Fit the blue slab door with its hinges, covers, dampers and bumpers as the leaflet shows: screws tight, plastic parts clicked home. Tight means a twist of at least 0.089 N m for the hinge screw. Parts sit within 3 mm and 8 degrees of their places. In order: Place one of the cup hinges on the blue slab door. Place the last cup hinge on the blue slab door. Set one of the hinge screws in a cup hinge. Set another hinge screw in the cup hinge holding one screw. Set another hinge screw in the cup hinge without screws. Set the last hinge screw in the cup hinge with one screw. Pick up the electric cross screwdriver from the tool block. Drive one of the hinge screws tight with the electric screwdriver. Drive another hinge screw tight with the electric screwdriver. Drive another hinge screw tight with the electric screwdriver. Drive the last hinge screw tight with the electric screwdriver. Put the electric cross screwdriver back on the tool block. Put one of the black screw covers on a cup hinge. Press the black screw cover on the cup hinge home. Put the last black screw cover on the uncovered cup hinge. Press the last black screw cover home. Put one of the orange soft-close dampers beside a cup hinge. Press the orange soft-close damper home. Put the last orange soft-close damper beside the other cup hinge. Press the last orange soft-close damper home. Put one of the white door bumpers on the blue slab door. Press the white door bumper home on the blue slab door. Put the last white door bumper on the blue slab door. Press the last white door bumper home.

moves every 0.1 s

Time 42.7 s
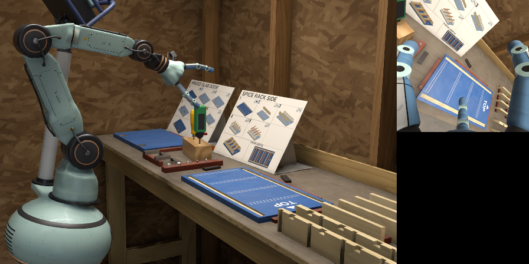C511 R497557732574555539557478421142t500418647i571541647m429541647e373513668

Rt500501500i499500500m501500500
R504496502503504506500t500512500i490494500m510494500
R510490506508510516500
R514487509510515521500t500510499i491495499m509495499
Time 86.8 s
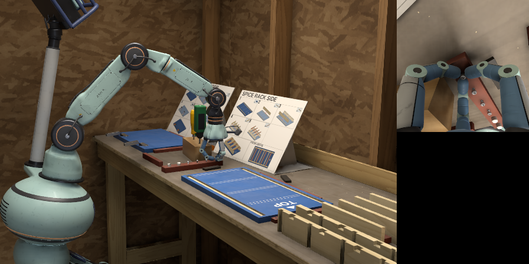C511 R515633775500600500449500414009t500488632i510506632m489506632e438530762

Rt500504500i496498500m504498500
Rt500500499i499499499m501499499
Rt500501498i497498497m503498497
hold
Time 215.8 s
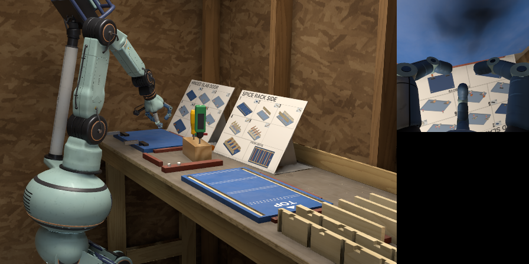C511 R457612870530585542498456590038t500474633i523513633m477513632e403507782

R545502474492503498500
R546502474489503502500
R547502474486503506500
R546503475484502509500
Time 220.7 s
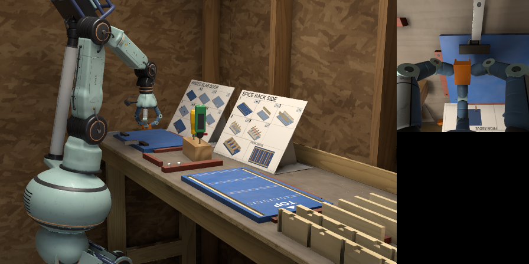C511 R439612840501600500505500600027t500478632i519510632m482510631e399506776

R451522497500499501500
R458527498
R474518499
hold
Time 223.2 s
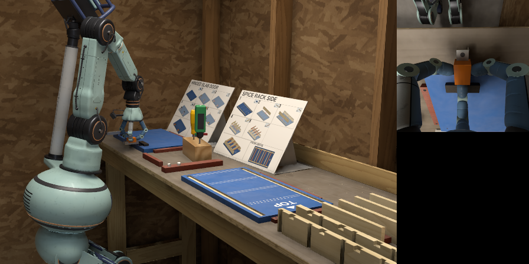C511 R425626839497600498504503600029t500477632i519511632m481510631e402507779

Ri504502500m496502500
Ri503502500
Rm498502501
hold
R500495500501500499500
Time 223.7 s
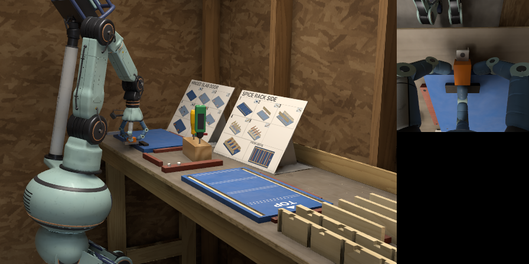C511 R425626839497600498504503600037t500473632i523513632m478512632e402507779

R500486500502500498500m499501501
R499485506502500497500
R498493518
R498500520
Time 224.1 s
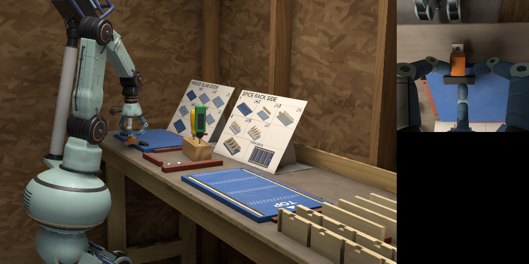C511 R424622842500600500504500600038t500472632i523513632m477513633e402507776

R500505511
R500508502
R500511499
R500515500
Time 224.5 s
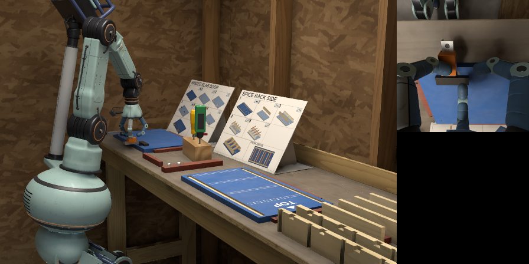C511 R424624845500600499504501600037t500474629i523513632m477513633e403507780

R500519501t500499504
R500520501t500498506
Rt500497509
Rt500495512
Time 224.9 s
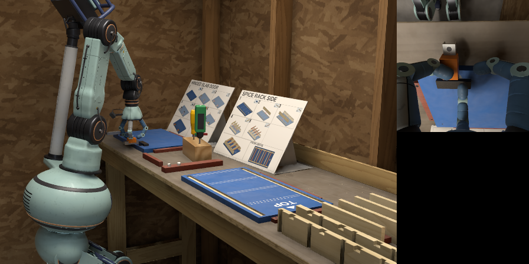C511 R424626844500600498504502600035t500476623i523513632m477513633e404507782

Rt500494514
Rt500493515
R500509504t500490517i502502500m498501500
R500499504t500488517
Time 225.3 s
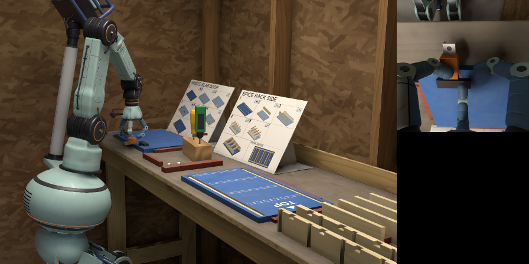C511 R424625844500600497504503600036t500476627i523513632m477513633e404507782

R499494502t500488515
R499494500t500489510i501500500m499501500
R500495492t500489507
R501499481
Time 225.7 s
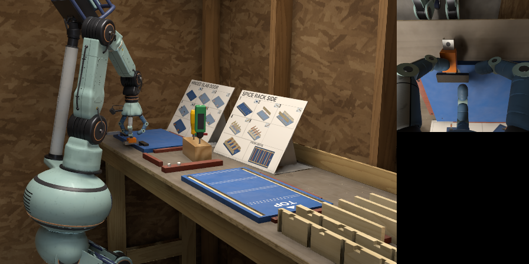C511 R424621844500600499504501600044t500467640i525514632m475514633e402507778

R501503480t500496500
R501505489t500500497
R500507497t500506493
R500512500t500507493
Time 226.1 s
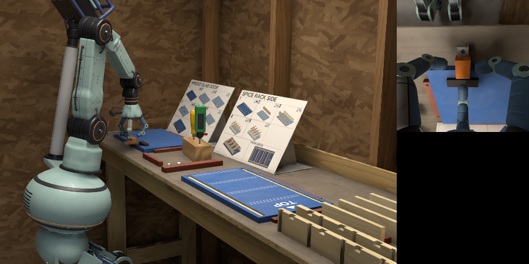C511 R425623839500600500504500600045t500466638i525514632m475515633e400507775

R500512500
R500506500
hold
hold
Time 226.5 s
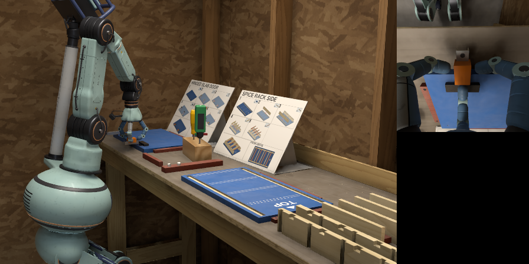C511 R425627839500600500504500600042t500471633i525514632m475515633e401507777

Rt500508500i491495500m510494500
hold
Ri496498500m505497500
Rt500503500i496498500m503498500
Rt500499499i498499499m503499498
Rt500501497i495497497m506497496
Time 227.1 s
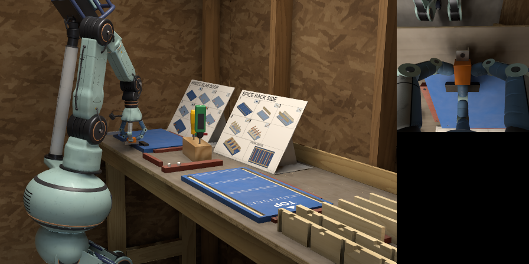C511 R425626839500600500504500600027t500477633i518511633m482510633e401507777

Rt500503497i494496496m507496495
hold
Rt500504498i493496496m507496496
Rt500503499i495497498m505497498
R500499500
R500497500
R500496500
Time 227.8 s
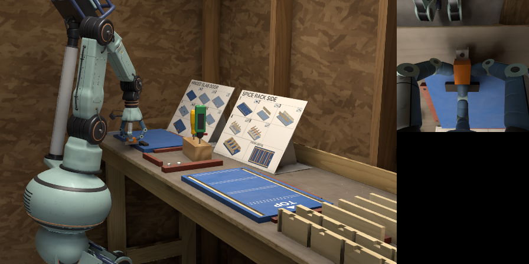C511 R425626839500600500504500600026t500477632i517510633m483510633e401507777

hold
Rt500504498i495495496m506497496
Ri494495496m506496496
Ri494494495m507496495
Rt500502499i497497498m503498498
Rt500500499i500501500m500501500
Rt500498500i502501500m498501500
Rt500495500i504502500m496502500
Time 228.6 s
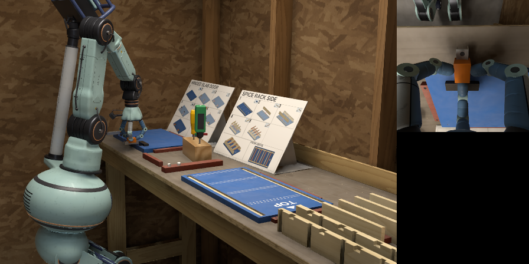C511 R425626839500600500504500600027t500477632i518511633m482510634e401507776

Rt500493500i507504499m492504499
Rt500496500i506503500
Rt500499500m496503500
Rm499501500
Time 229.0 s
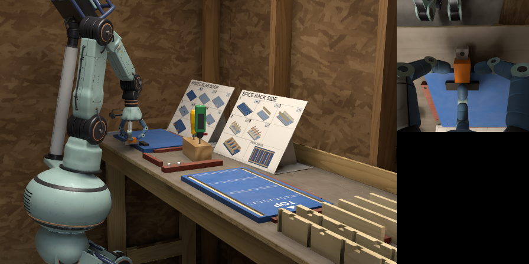C511 R425625839500600500504500600041t500471633i524514633m475514633e401507776

R500495499
R500486499
R507481501501506499500
R521481503502518497500
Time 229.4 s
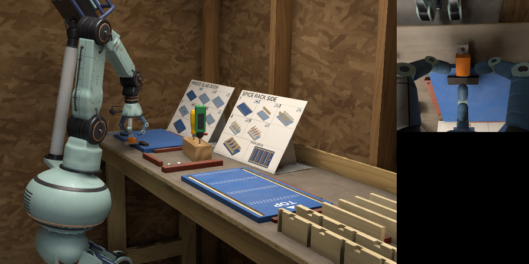C511 R426620839501600501507499600041t500472633i524515633m475514633e399507773

R530482504503526496500
R534483505504528495500
R534483505505527495500
R534483504505528496500
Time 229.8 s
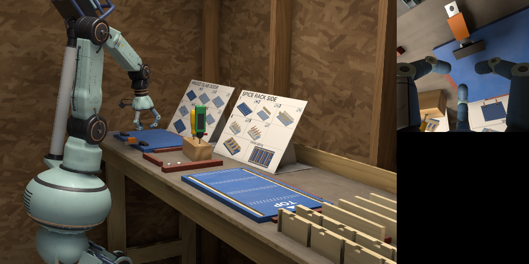C511 R440613841508600505546492588041t500472633i524515633m475514633e397506773

R533483504506528496500
R533484505507528496500
R534484505507528496500
R534484505507528496500
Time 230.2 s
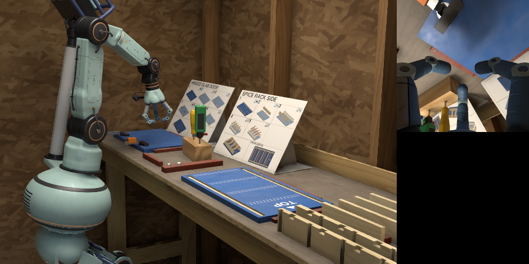C511 R456605843516598509578482560041t500472633i524515633m475514633e397506775

R533484505508527497500
R532484505509526497500
R533484504509527497500
R534485504510527498500
